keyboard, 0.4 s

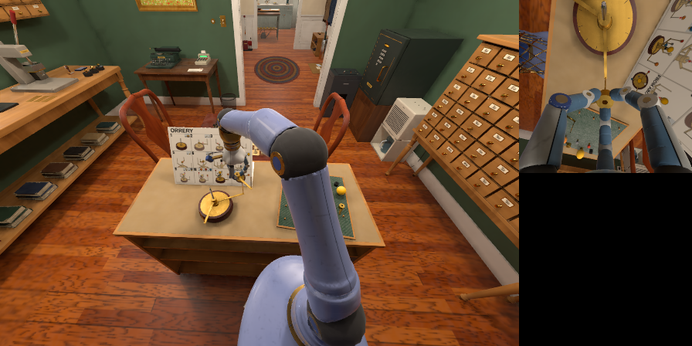R -97 541 491, 0 100 -1, 17 1 98, 18, tips 0 -16 145, 13 8 145, -17 9 146. Base. Camera 739, 0 74 68, 100 0 0

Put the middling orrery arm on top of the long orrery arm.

> a85 r23 s31 q14 x15
